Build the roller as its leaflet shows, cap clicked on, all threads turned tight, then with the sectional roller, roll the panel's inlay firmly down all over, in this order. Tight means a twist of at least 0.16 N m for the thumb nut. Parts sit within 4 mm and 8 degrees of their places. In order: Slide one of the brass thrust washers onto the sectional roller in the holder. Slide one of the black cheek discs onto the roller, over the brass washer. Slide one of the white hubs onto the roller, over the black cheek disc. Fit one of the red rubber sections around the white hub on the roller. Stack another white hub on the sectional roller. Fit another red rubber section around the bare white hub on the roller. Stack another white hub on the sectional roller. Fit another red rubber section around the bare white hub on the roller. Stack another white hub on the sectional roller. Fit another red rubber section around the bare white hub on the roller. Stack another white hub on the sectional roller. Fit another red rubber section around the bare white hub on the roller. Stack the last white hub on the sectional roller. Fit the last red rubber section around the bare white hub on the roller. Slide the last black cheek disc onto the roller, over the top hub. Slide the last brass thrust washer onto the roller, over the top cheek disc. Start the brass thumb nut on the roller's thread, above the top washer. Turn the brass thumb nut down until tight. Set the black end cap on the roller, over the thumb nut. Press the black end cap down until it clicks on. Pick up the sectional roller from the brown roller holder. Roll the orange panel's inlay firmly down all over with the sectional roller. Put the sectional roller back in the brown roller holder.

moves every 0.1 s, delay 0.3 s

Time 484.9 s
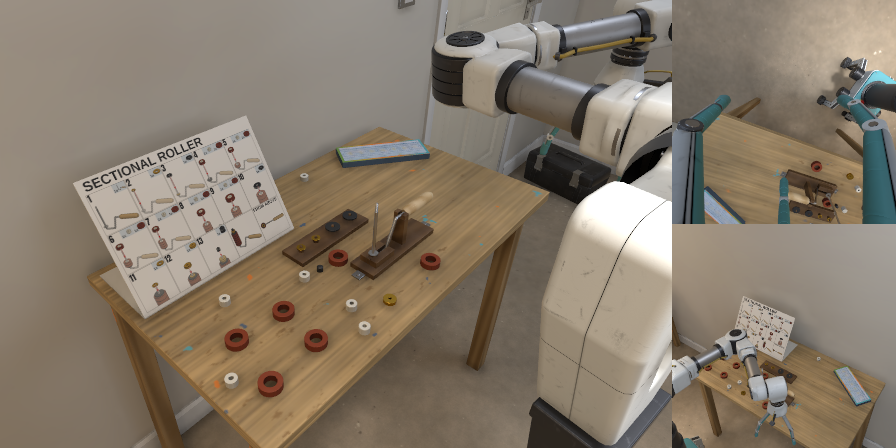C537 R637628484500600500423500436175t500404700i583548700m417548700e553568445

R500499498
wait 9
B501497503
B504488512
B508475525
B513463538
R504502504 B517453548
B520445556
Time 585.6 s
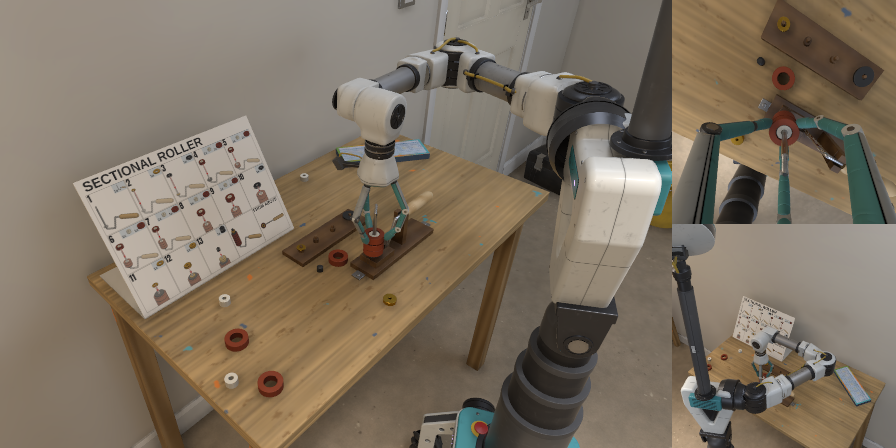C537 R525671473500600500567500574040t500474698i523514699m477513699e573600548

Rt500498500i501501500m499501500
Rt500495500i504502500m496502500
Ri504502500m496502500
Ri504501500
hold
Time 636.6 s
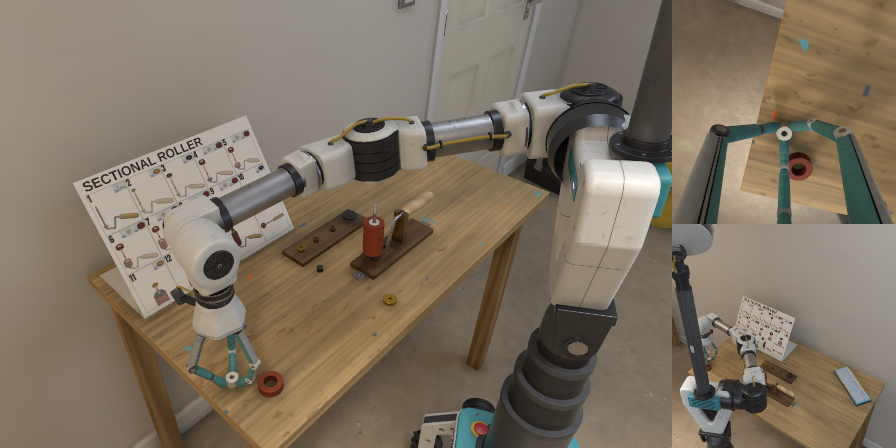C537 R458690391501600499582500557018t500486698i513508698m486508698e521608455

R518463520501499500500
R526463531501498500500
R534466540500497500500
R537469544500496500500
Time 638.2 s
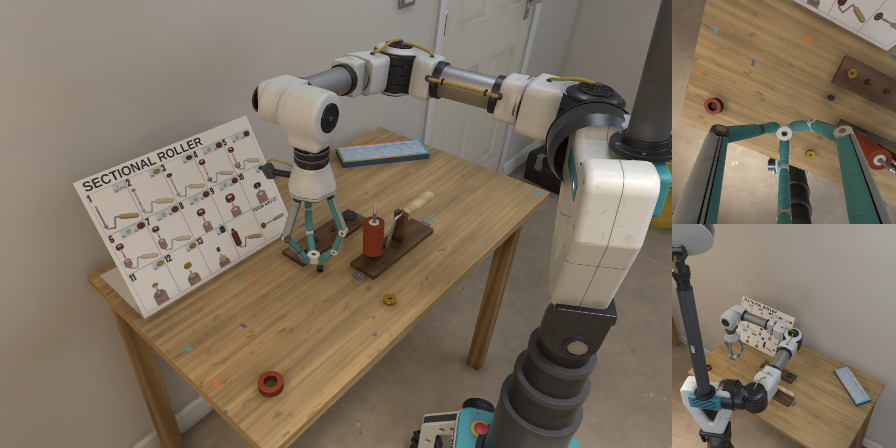C537 R495654437499600499574501568018t500486698i513508698m486508698e536591516

R538474545501496500500
R538475544500496500500
R534479539500497499500
R530484534
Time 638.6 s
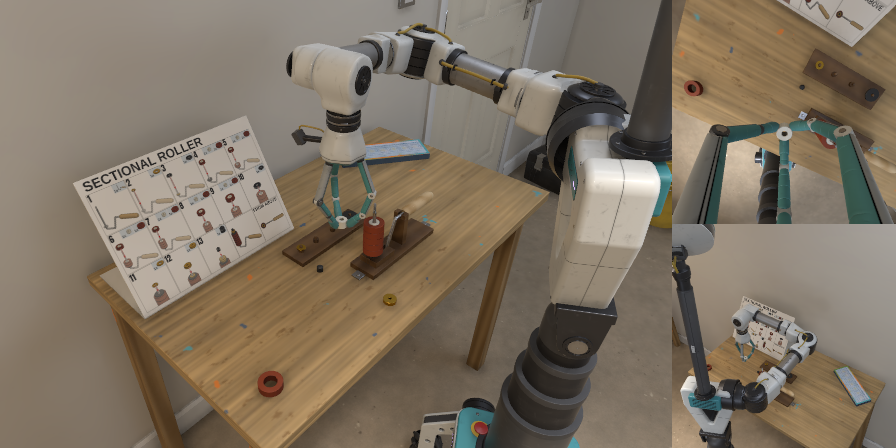C537 R508645454499600500570501572018t500486698i513508698m486508698e549587531

R522489525
R516493518
R510496510t500519493i471484486
R506498505
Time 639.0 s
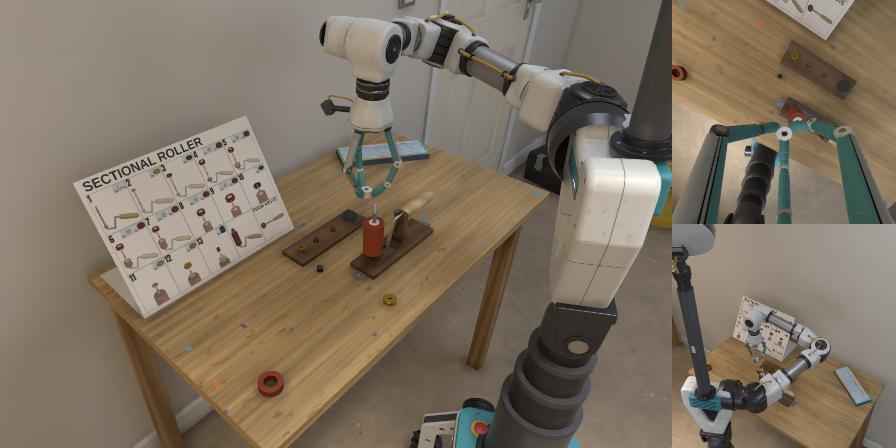C537 R520638468499600500567501574018t500486698i513508698m486508698e564585542

R503499502
R502499500
hold
R501499499
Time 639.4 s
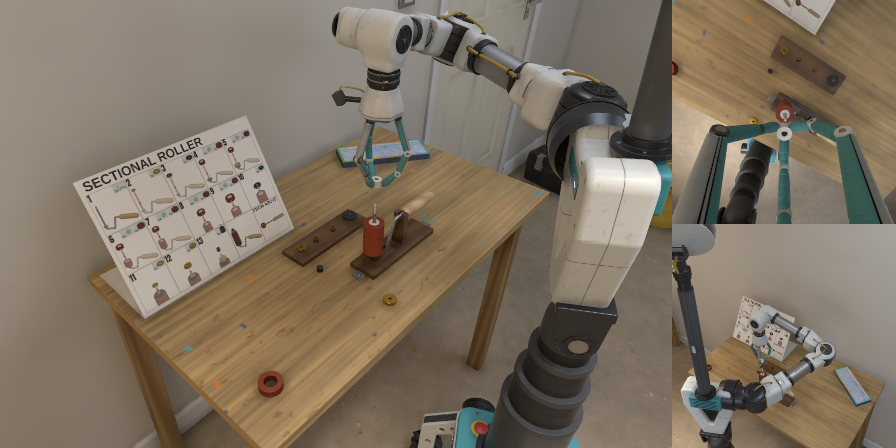C537 R524636473499600500567501574018t500485698i513508698m486508698e570586546

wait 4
Rt500519494m530483485
R501499498
R500499497
hold
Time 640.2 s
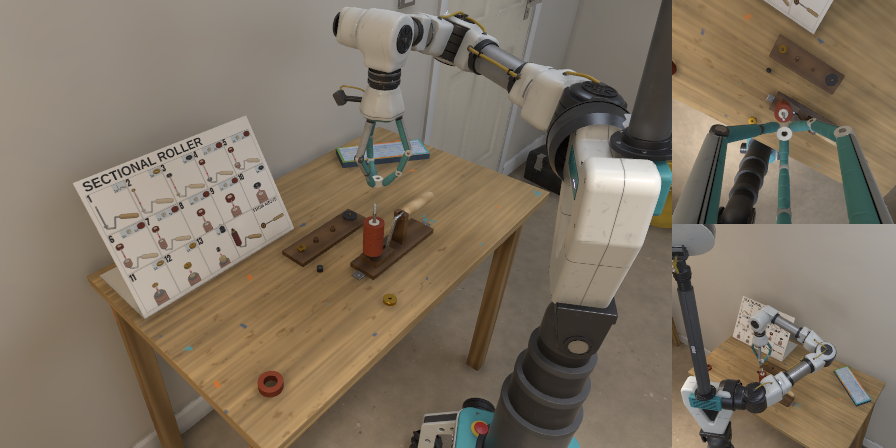C537 R525636474500600500567500574018t500485698i513508698m486508698e571586546

hold
R501499499
hold
R501500499
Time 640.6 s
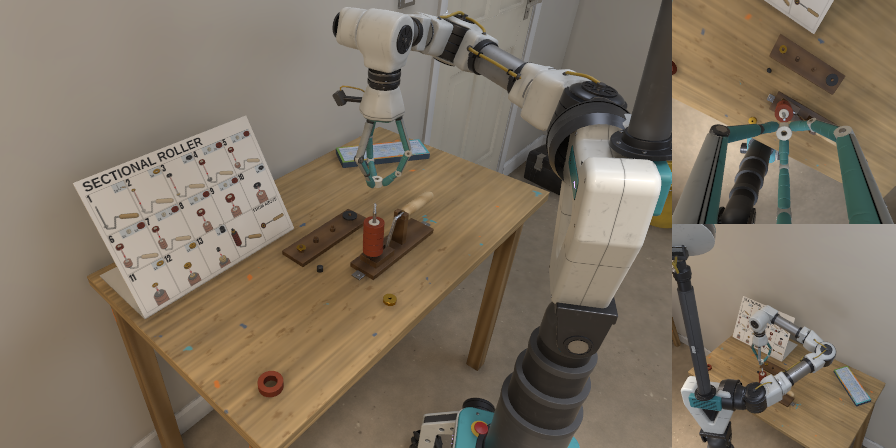C537 R524636474500600500567500574018t500485698i513508698m487508698e570586546

R500505499
R500512499
R500519500
R501522499
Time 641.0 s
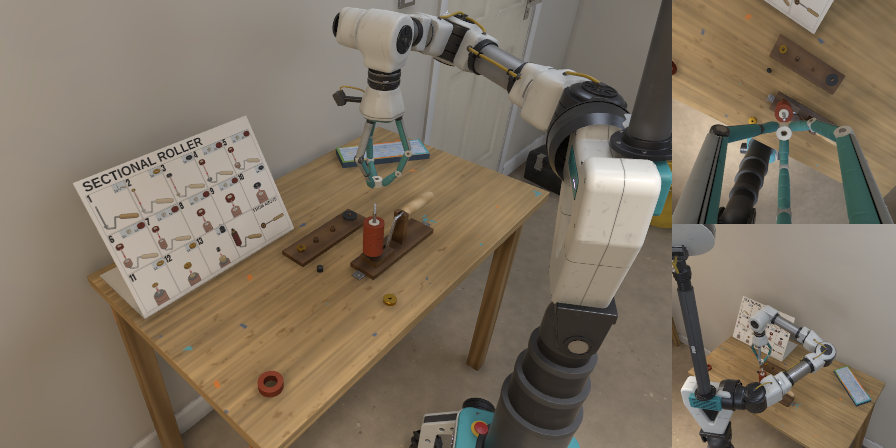C537 R525636474500600500567500574018t500485698i513508698m487508698e570586546

R501520499
R501515498
R501511498
R501509498500500500500e504503502
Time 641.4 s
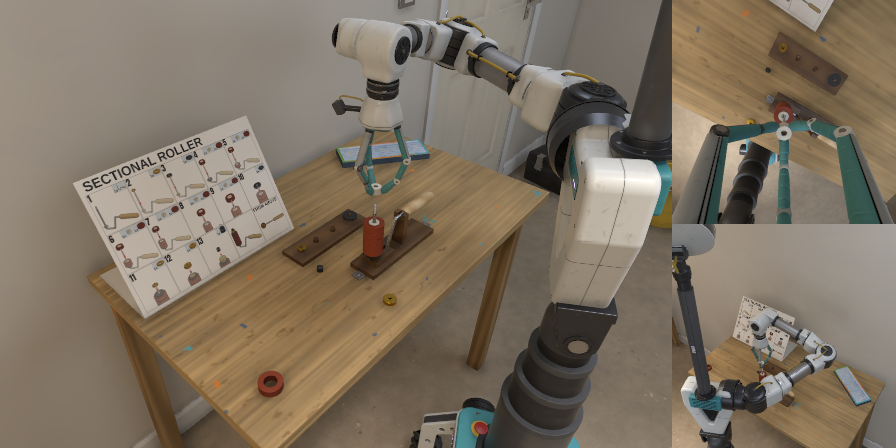C537 R524641474500600500567500574018t500485698i513508698m487508698e571589547

R501509499e504501501
R501509499i472483486m529484486
R501511499
R501514498
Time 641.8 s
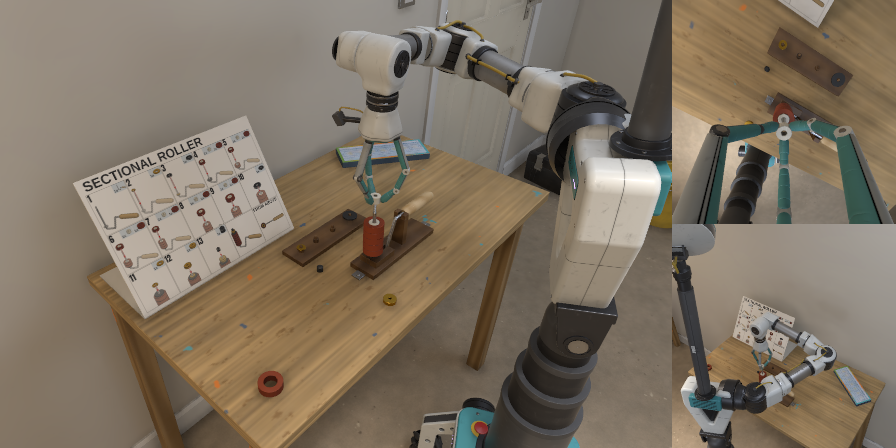C537 R524647474500600500567500574018t500485698i513508698m487508698e571591547

R501516499
R500516499
R500515499
R500514498
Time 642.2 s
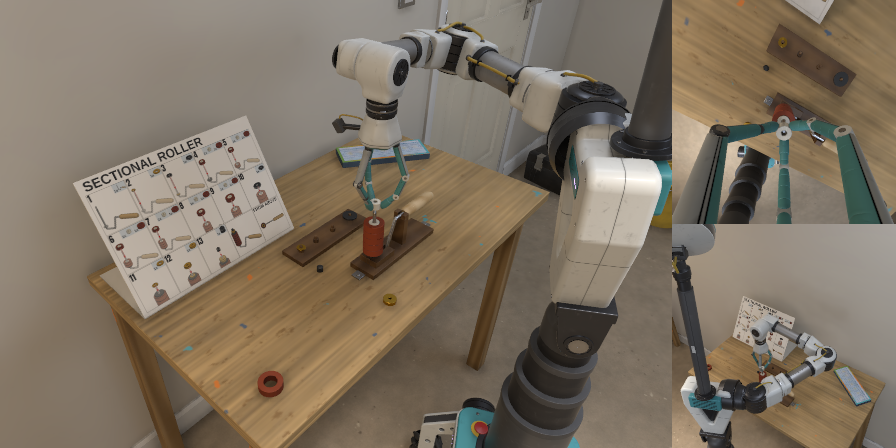C537 R524651474500600500567500574018t500485698i514507698m487508698e572592547

R501510498
R501506499t500515495i478488490m522487490
Rt500505498i492496497m508496497
Rt500499500i501500500m499500500
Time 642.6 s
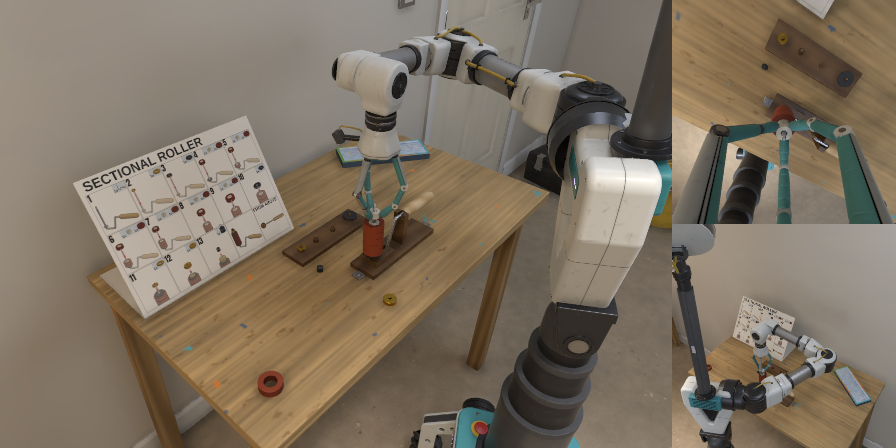C537 R524656474500600500567500574018t500485698i514507698m487508698e572595547

Rt500499500i501500500m499501500
Rt500499500i501501500m499501500
Rt500498500i502501500m499501500
Rt500496500i503502500m497502500
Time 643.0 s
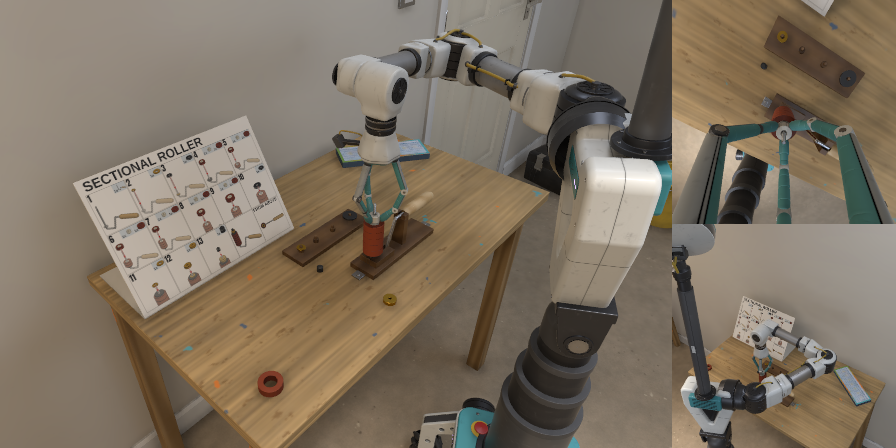C537 R525659474500600500567500574019t500484698i514507698m486508698e573595548

hold
Rt500497500i503502500m497502500
Rt500498501m498501501
Rt500498501i502502501m498501501
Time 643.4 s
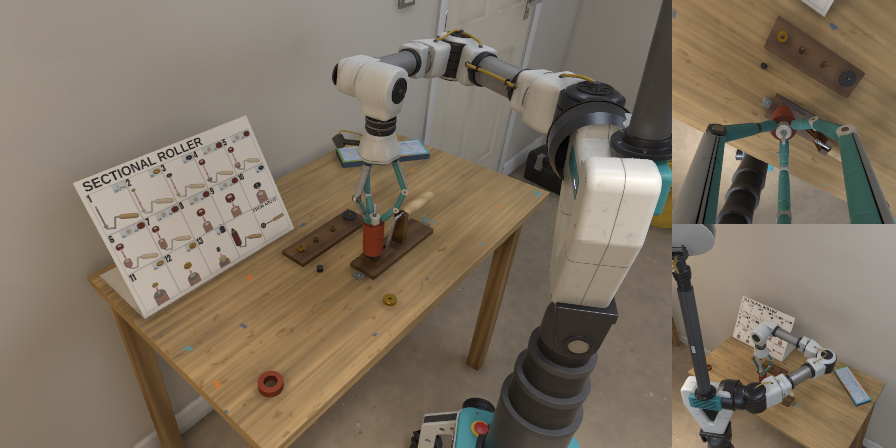C537 R524659474500600500567500574027t500480698i518509699m483510698e573595548

Rt500498501m498501501
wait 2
R500489498t500494500i505503500m495503500
R499479496t500489500i510505500m490505500
R494470488t500488500i511506500m489506500
R489471478
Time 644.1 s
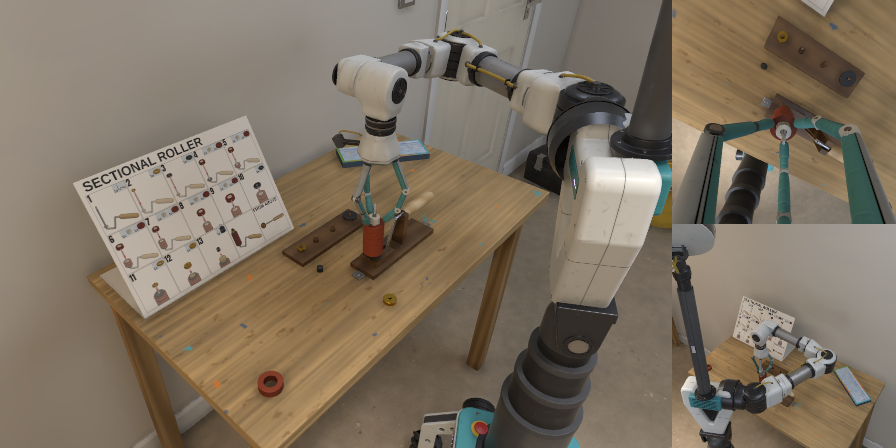C537 R525659474500600500567500574035t500476699i521512700m479512700e573595548

R481484465
R475500455
R472513449e453502466
R471518447
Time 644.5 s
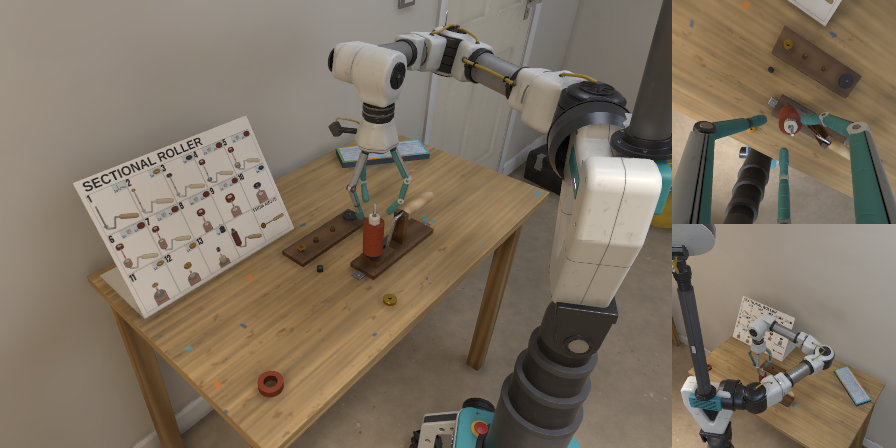C537 R523651471500600500567500574059t500464699i531518700m469518700e568592545

R471519448
R471519448
R472520448500500500500
R471520448
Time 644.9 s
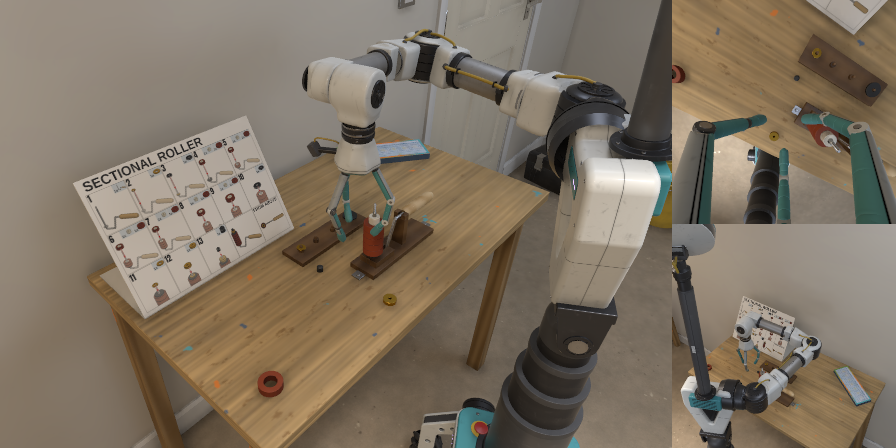C537 R512654453500600500567500574061t500463699i532518700m468519700e552592533

R471520448
R471521448
R471520448
R471520448
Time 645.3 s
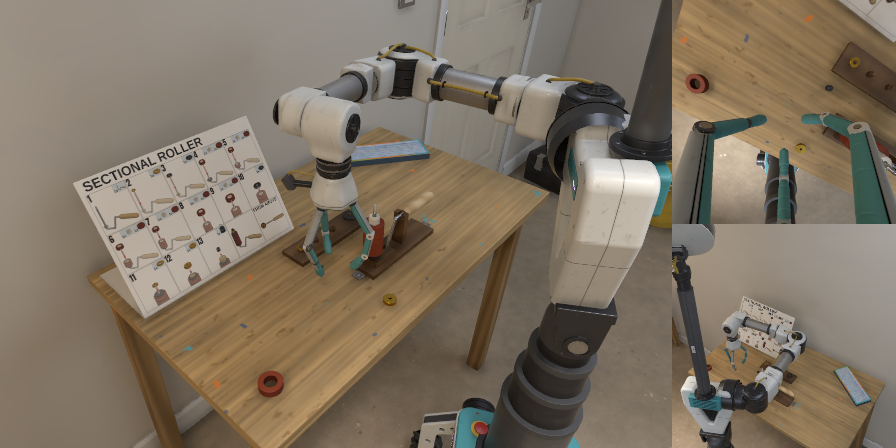C537 R503660437501600500567499574061t500463699i532518700m468519700e538595518

R471520448
R472520449
R471520448
R472520449
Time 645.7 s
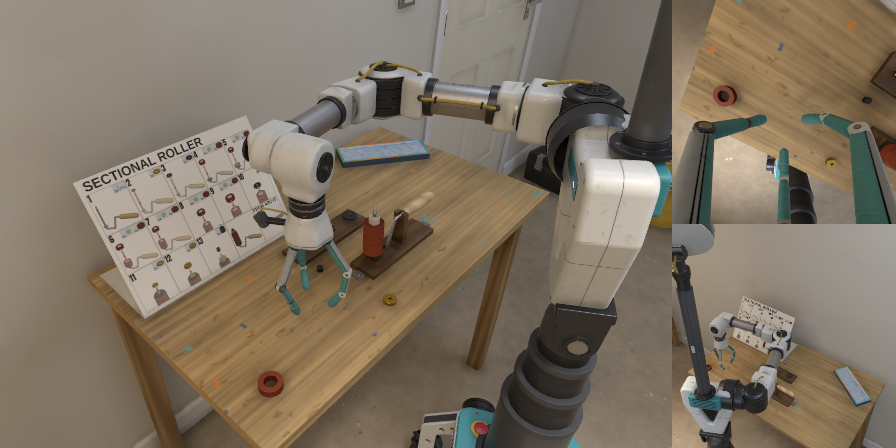C537 R492668417501600501567499574061t500463699i532518700m468519700e528598500

R475519455
R480517463
R485515473
R490512481
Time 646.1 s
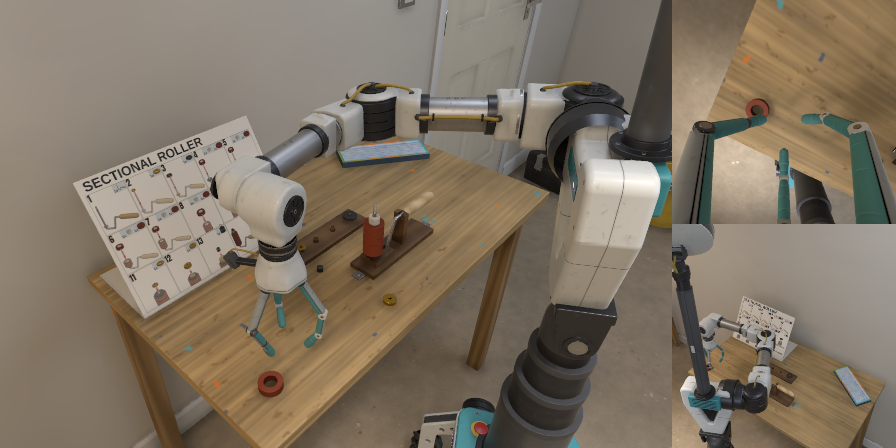C537 R483675402501600501567499574061t500463699i532518700m468519700e522602481

R495509489
R498506494
hold
hold
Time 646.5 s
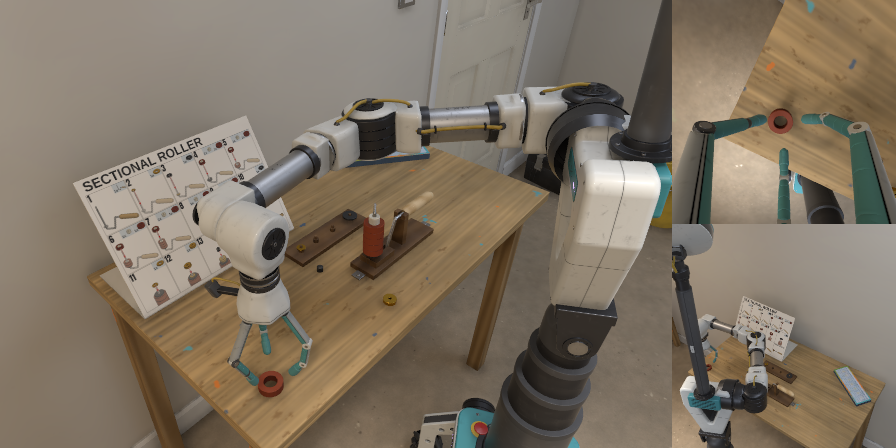C537 R476681391501600501567499574061t500463699i532518700m468519700e520605468

R501500500
hold
hold
hold
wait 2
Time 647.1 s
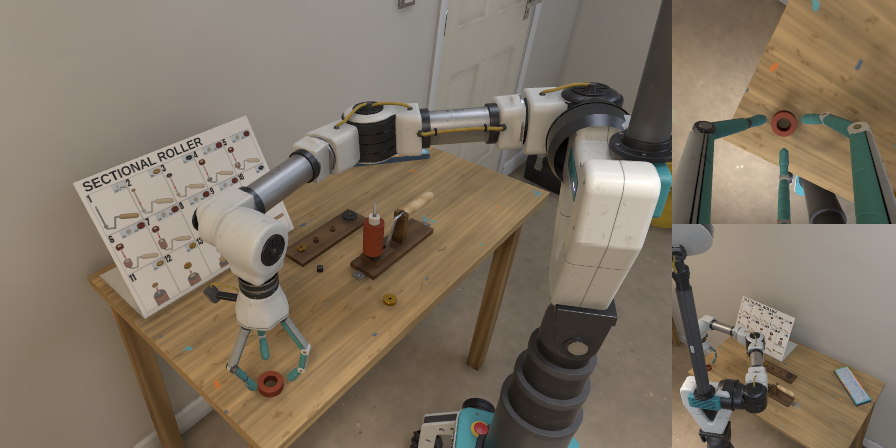C537 R476683390500600500567500574061t500463699i532518700m468519700e520606467

R501499500
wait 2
R500505499
R500512499
R500517499
R501517499
R501513499
R501509499
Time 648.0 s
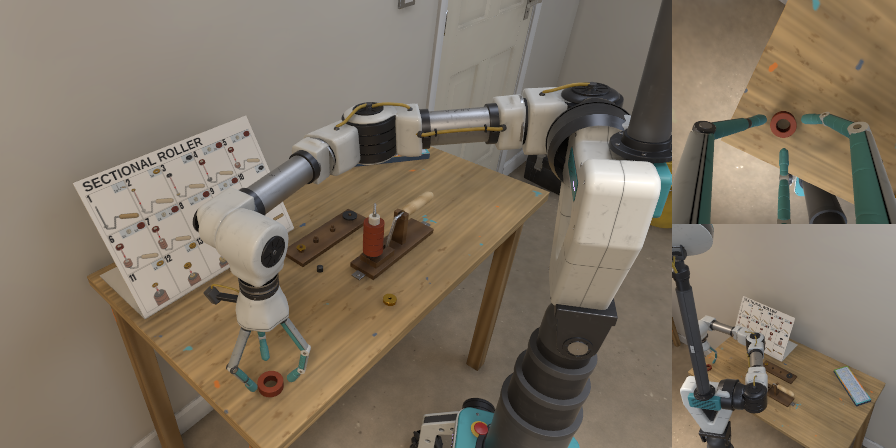C537 R476684390500600500567500574061t500463699i532518700m468519700e520606467

hold
hold
hold
Rt500506500i495497500m505497500
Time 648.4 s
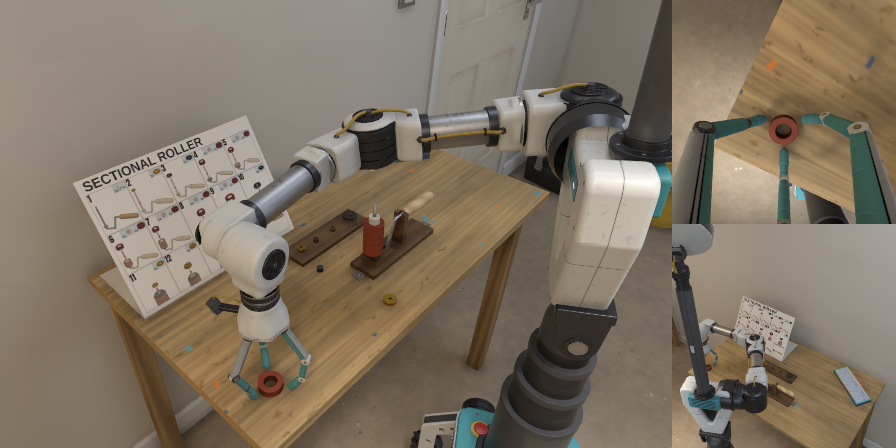C537 R476690390500600500567500574061t500463699i532518700m468519700e521609467

Rt500511500i490495500m510494500
Rt500512500i489494500m511494500
Rt500502499i497498499m503498499
Rt500509497i488493496m512493496
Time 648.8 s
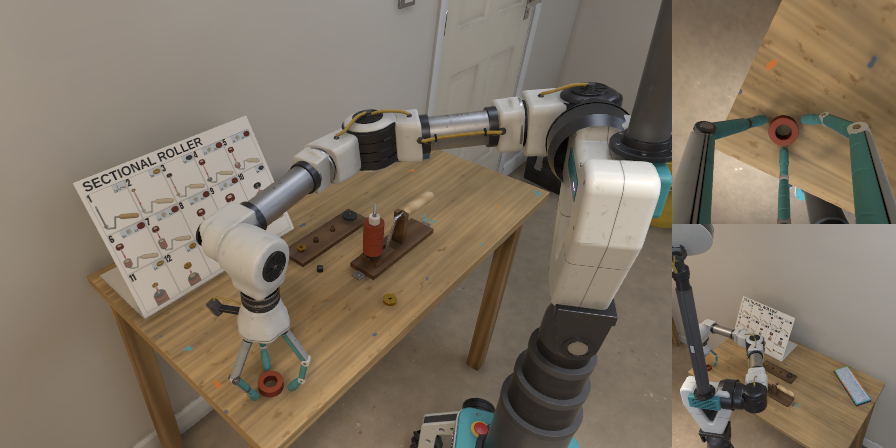C537 R476690390500600500567500574056t500466700i530517700m470517700e521609467

Rt500519494i476486491m524486491
Rt500525492i469483488m531482488
hold
Ri470482488
hold
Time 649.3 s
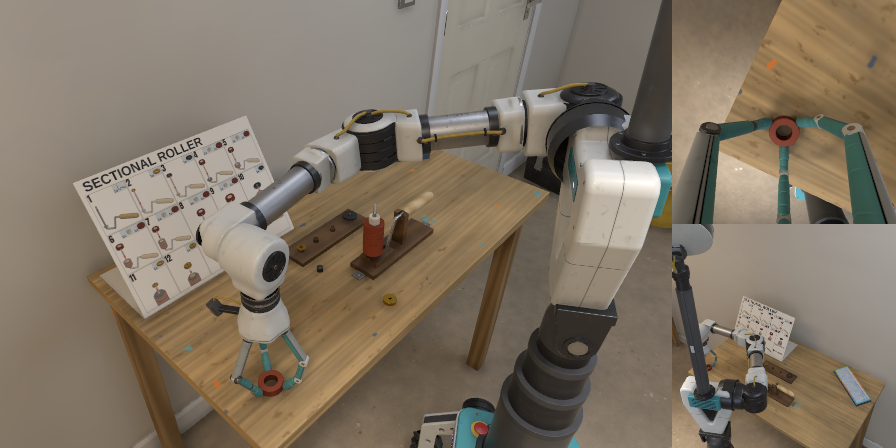C537 R476690390500600500567500574041t500474698i524513699m476513699e521609467

Rt500522494
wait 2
R501493500
R501485500
R503474504
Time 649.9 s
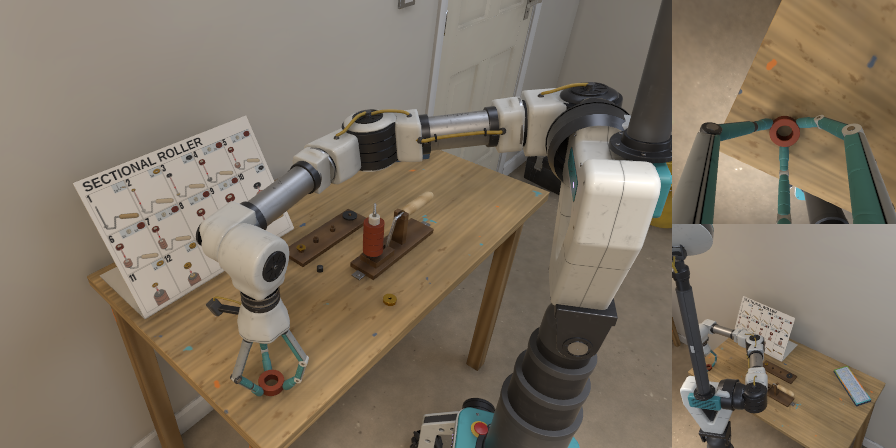C537 R476690390500600500567500574040t500475698i523514699m477514699e521609467

R507466509
R514463522
R522463535
R527466545
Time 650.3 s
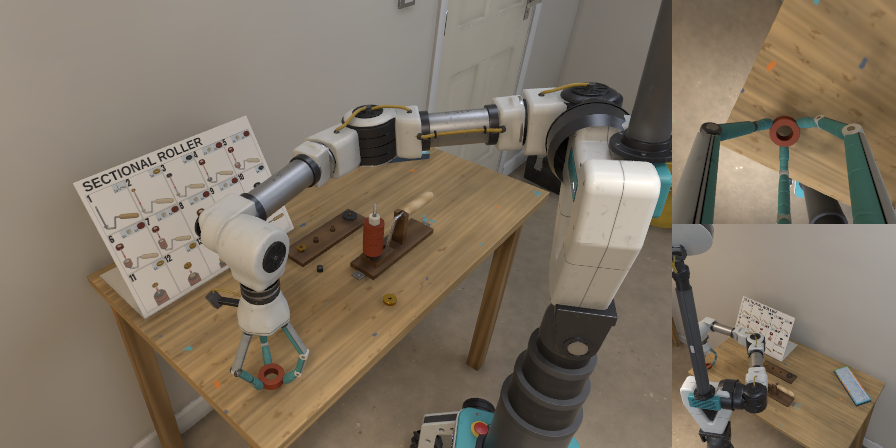C537 R476685391500600500567500574040t500475698i523514699m477513699e520607467

R530469550
R531472551m531483488
R532473552
R532473551
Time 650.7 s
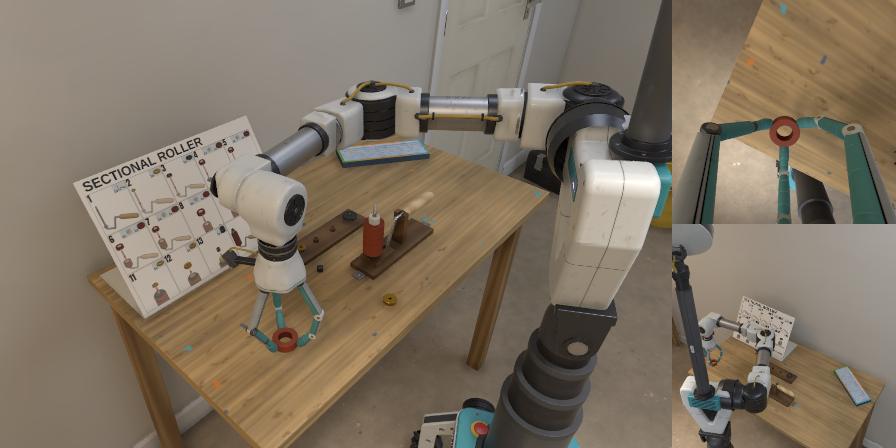C537 R483673403500600500567500574040t500475698i523514699m477513699e522601481

R532474551
R532474550
R531474551
R531473551
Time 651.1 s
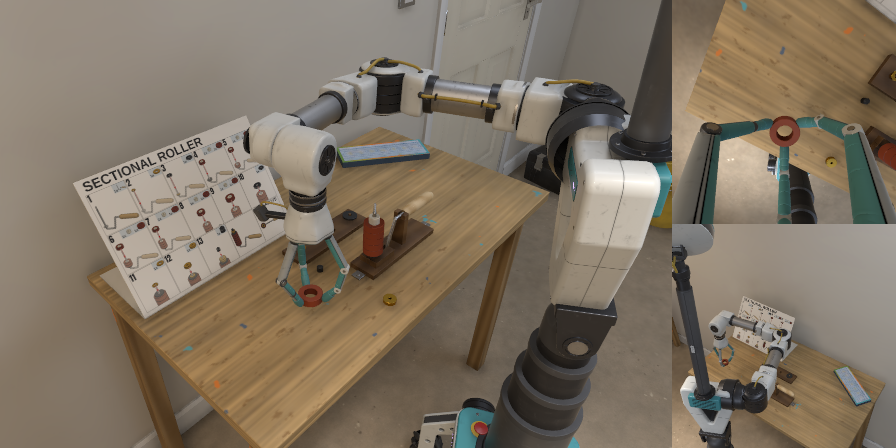C537 R494663421499600500567501574040t500475698i523514699m477514699e528597501

R531473551
R531473550
R531474550
R531474550e547489543
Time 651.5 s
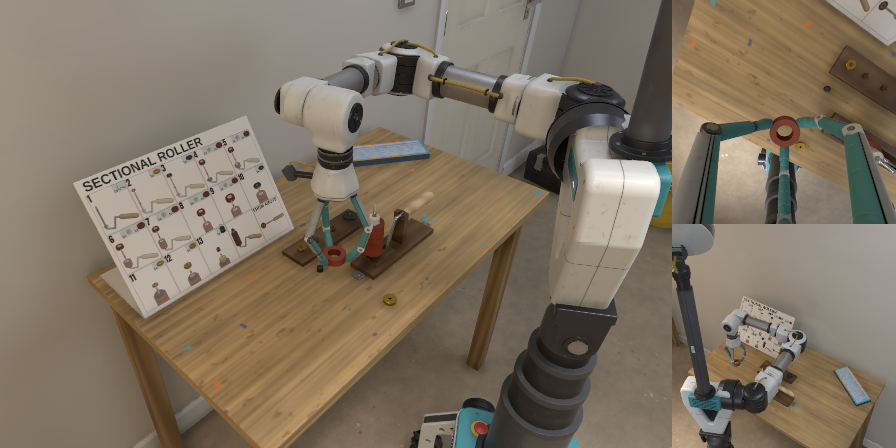C537 R504655440500600500567501574040t500475698i523514699m477514699e538593519

R531475550
R528478545500500500500
R525484538
R519490529t500521494i469483488
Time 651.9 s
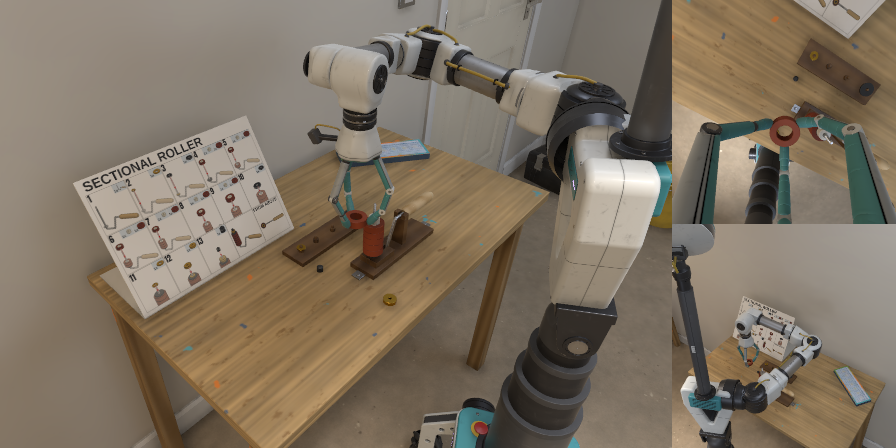C537 R514647456500600500567500574040t500475698i523514699m477514699e552590534

R513494520
R508496512
R505498506
hold
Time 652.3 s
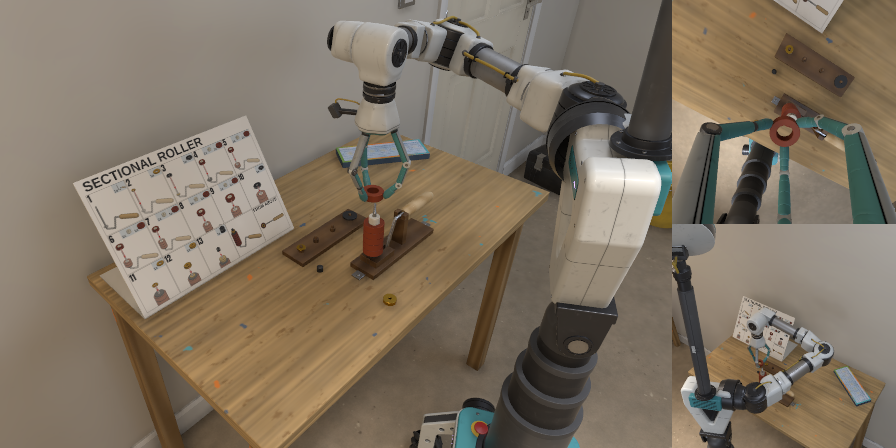C537 R523641471499600499567501574040t500475698i523514699m477514699e567588544

R502499500
hold
hold
R500505498501500500500
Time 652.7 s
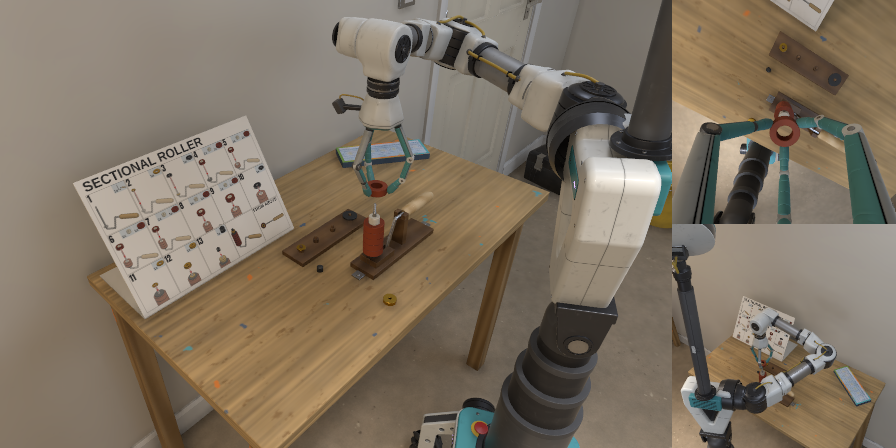C537 R525640474500600499567501574040t500475698i523514699m477514699e571588547

R499511497
R499517497
R500519498
R500523499
R500526499
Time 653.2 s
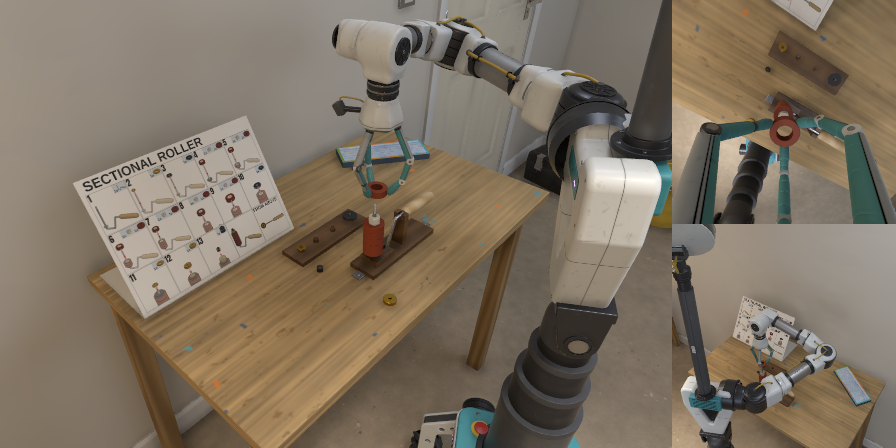C537 R524642474500600500567500574040t500475698i523514699m477514699e571589546

R501526498
R501523498
R501518498
R501514499
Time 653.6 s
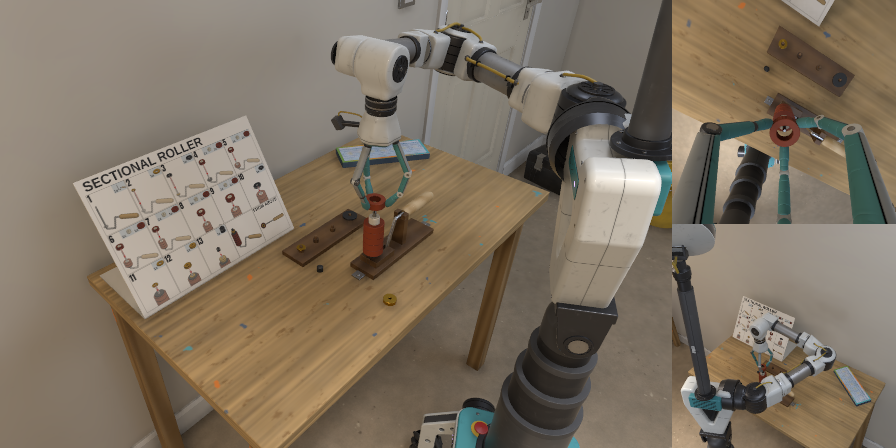C537 R524649474500600500567500574040t500475698i523514699m477514699e571592547

R501510499
R500506499t500516496i476486492m524487492
R500502499t500505499i492495498m508496498
R500500499t500499500i501500500m499500500
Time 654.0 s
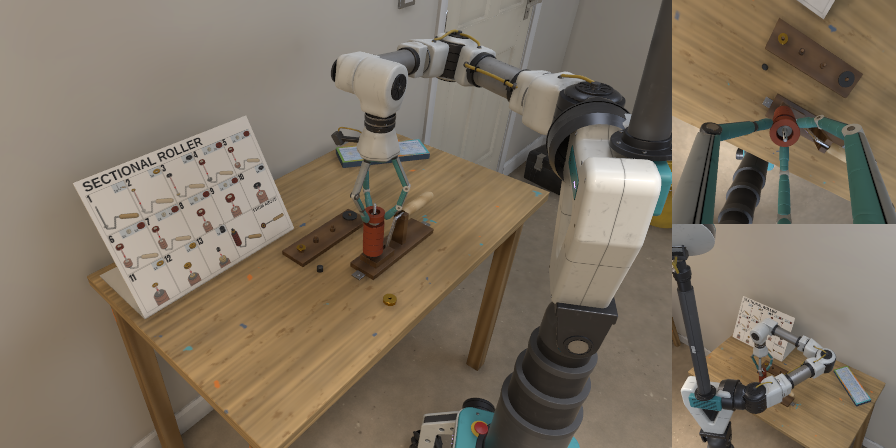C537 R524657474500600500567500574040t500475698i523514699m477514699e571596547

Rt500499500i501501500m499501500
Rt500498500i502501500m499501500
Rt500498500i502501500m499501500
Rt500496500i503502500m497502500
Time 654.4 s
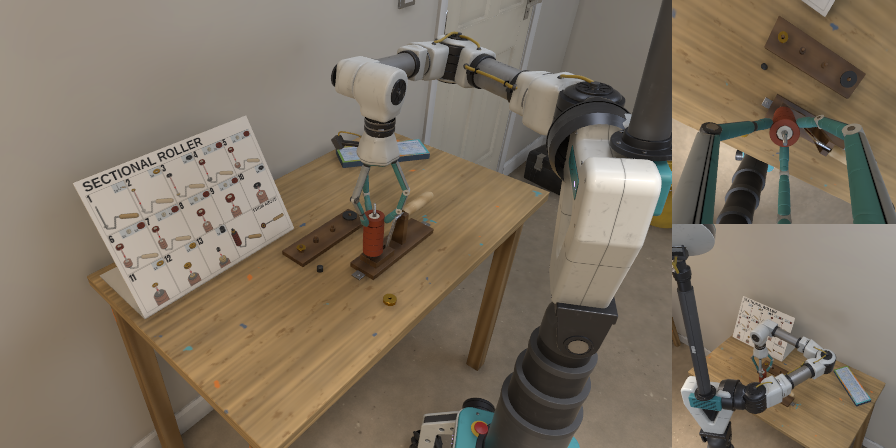C537 R524659474500600500567500574042t500474698i524514699m476514699e572597547

Rt500497500
Ri502501500
Rt500498500i502500500m499500500
Rt500498501m499500500
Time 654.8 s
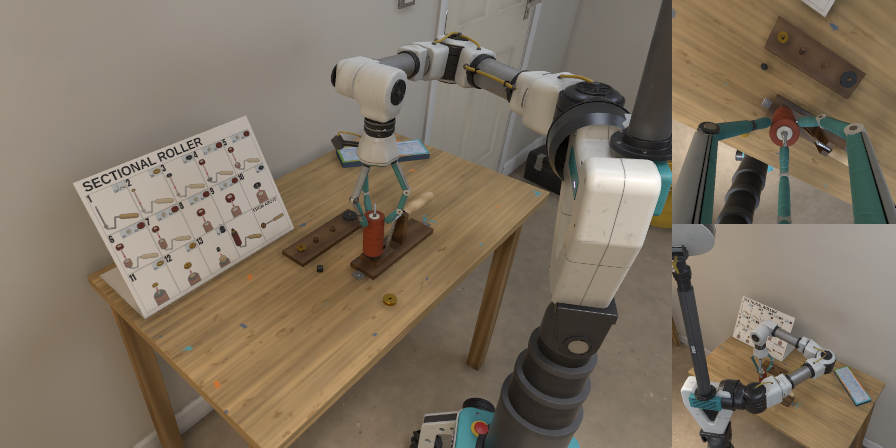C537 R524659474500600500567500574048t500471698i526516699m474516699e572597547

Rt500497501
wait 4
R501499498
hold
hold
R500488499e502493501
R500479501t500502500i498499500m501499500e503488501
R497473511t500505499i494497499m506497499
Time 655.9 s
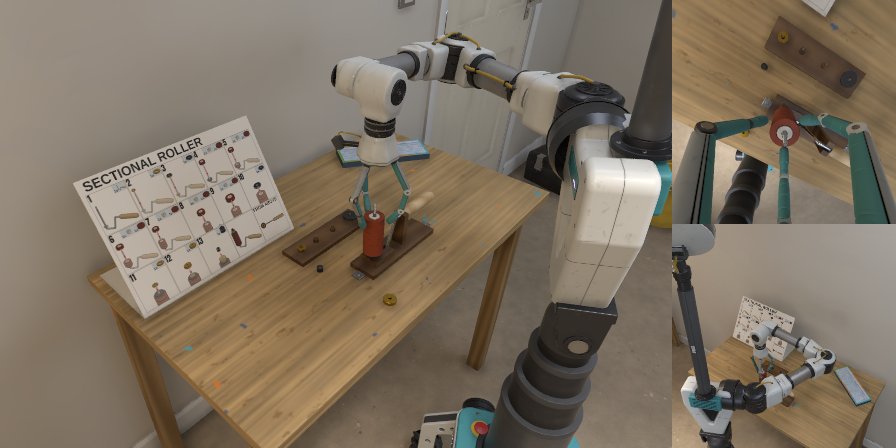C537 R524659474500600500567500574055t500466699i529517699m471517699e572597547

R494478523t500501500i499499500m501499500
R490497537t500505499i494496499m507496499
R487517545t500499501i502501501m498501501
R486533550
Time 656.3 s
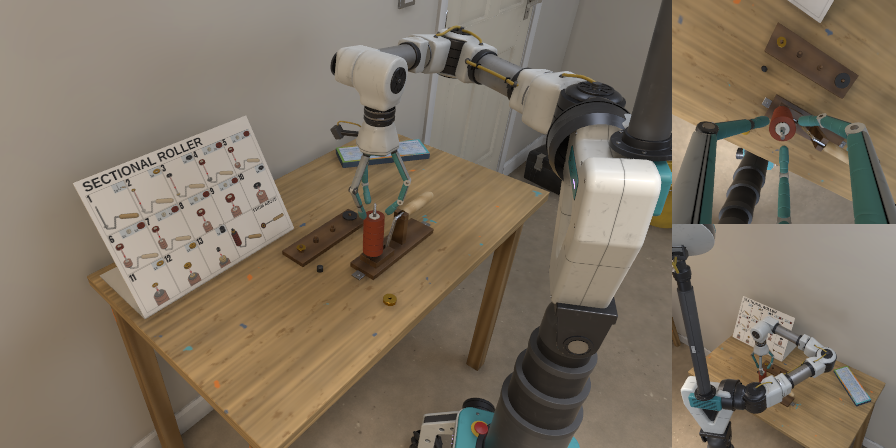C537 R523653476500600500567500574048t500469699i526515699m474515699e572594547

R486538551
R487538551500499500500
R487538549
R488534543
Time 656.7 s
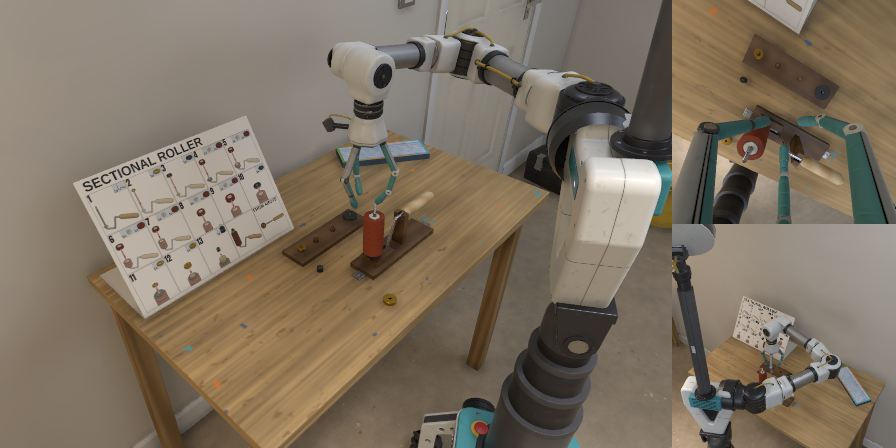C537 R519657489500600500567500574048t500469699i526515699m474515699e581596551

R490530535
R493523525
R496518516
R498512507
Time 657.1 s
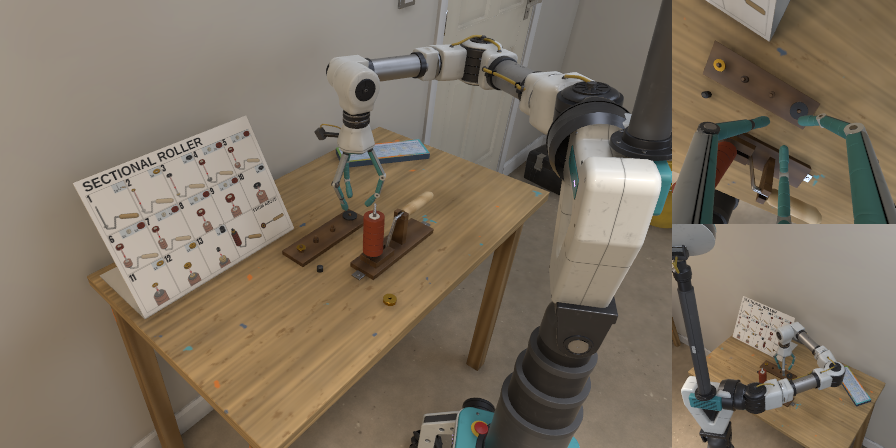C537 R515671507501600499566500575050t500469700i527516699m473516699e589600554

R500507502
R500503500
hold
hold
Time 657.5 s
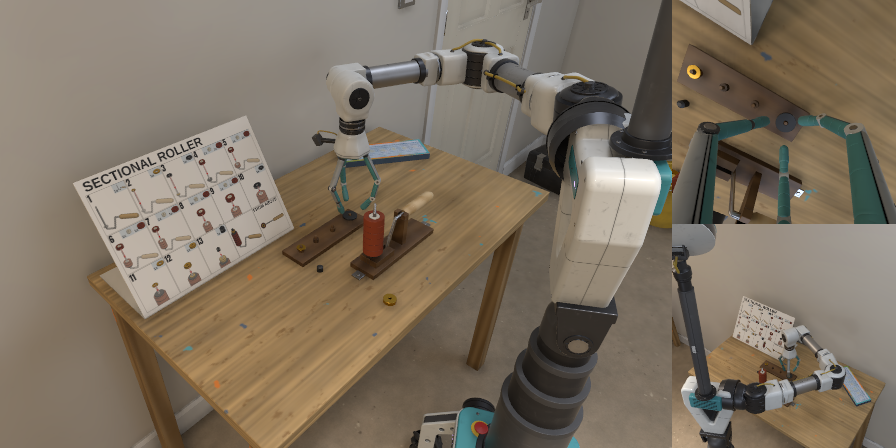C537 R512678514501600499566500575050t500469700i527516699m473516699e591603554

hold
R500505500
R500511501
R501517501
R501517500e501502500
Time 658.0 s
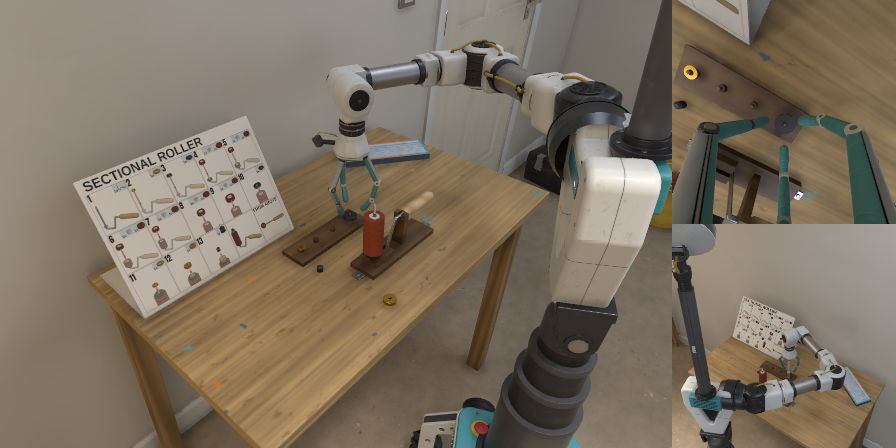C537 R512679514500600500566500575050t500469700i527516699m473516699e591603554

R501513499
R500507498
R500503498
hold
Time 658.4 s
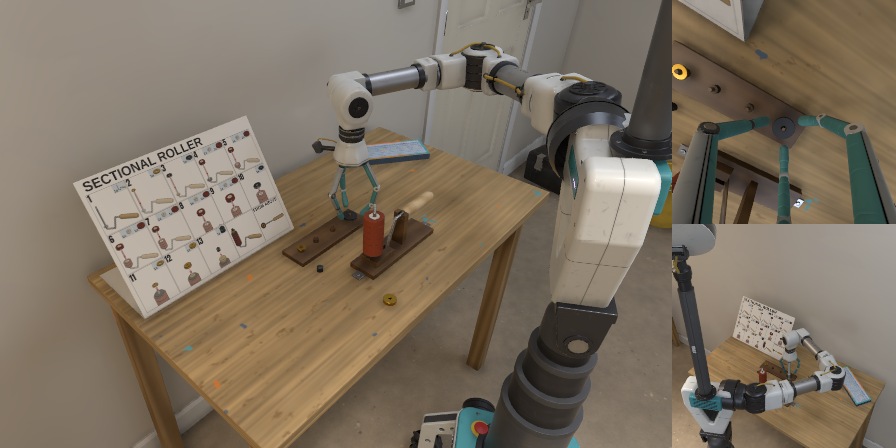C537 R512684515501600500566500575050t500469700i527516699m473516699e591605554

hold
R501499499t500503500i498499500m502499500
Rt500505500i496498500m504498500
Rt500505500
